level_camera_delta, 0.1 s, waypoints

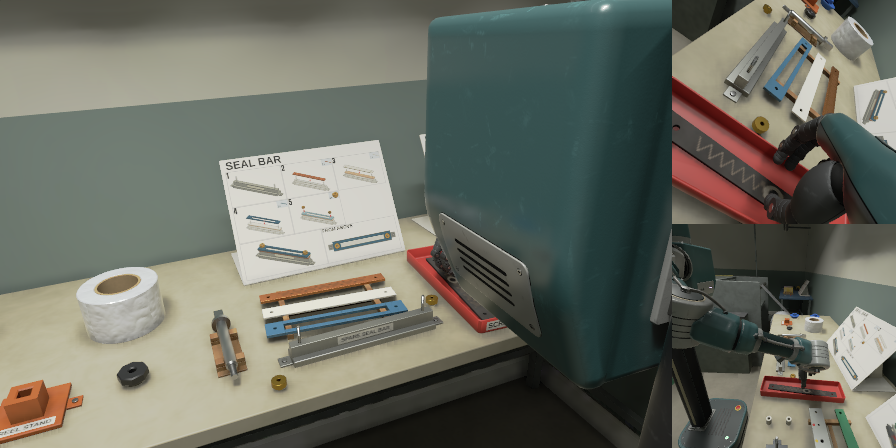R 238 469 895, -1 100 -1, -96 -1 -28, 32, tips 14 23 124, 23 68 125, 6 71 125, -10 43 56, -22 42 52. Camera 526, -2 37 93, 100 5 0

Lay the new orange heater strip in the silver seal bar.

R490471499500500500501t500500500i500502500m500499500r500498505l501498504
